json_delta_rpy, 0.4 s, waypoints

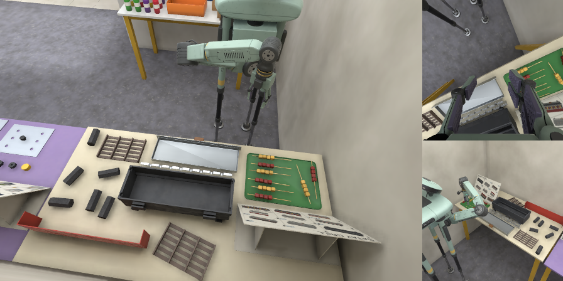R 508 30 280, 0 0 -100, 51 86 0, 61. Base. Camera 1224 -126 985, -56 -3 -83, -9 100 2

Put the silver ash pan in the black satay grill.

{"arm": {"position": {"x": 29.1, "y": -108.0, "z": -85.2}, "rotation": {"roll": -0.2, "pitch": -0.3, "yaw": -26.1}, "grip": 0.40}}
